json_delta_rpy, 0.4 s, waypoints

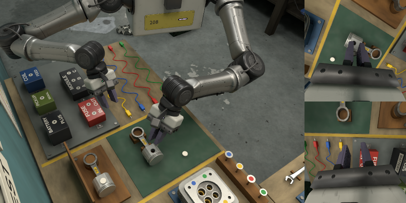R 385 -297 133, 39 22 -89, 49 -87 0, 29. L 556 -172 117, 30 -41 -86, -81 -59 0, 12. Base. Camera 1018 -331 852, -63 19 -75, 24 97 4

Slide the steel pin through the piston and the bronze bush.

{"right": {"position": {"x": 0.1, "y": -0.2, "z": 0.2}}, "left": {"position": {"x": 11.9, "y": -16.7, "z": -7.6}, "rotation": {"roll": 0.0, "pitch": -0.2, "yaw": 0.0}, "grip": 0.00}, "base": {"forward": -0.1, "left": -0.1, "turn_left": 0.0}}
